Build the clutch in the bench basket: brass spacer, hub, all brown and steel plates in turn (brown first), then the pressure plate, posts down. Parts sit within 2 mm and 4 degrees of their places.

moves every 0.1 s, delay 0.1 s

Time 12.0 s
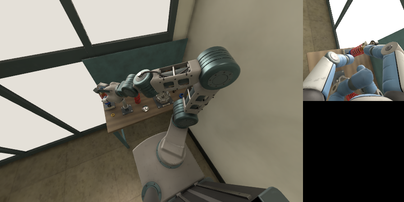C554 R435616343431565532544503590017t500488658i543500658m500524658r524500598e546547314

R500501498501500500500
hold
hold
hold
R501504497
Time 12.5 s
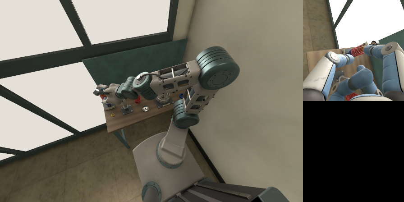C554 R435617342431564533544500590017t500488658i543500658m500524658r524500598e545547314

R502510493
R503519487
R504527482
R504534480
R504540482
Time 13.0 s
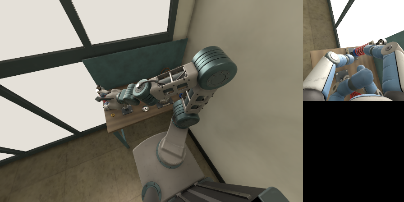C554 R436625337431564533544500590017t500488658i543500658m500524658r524500598e543547314

R503544487e469504489
R502547493e464508485
R501548498
R500548503
R498546511
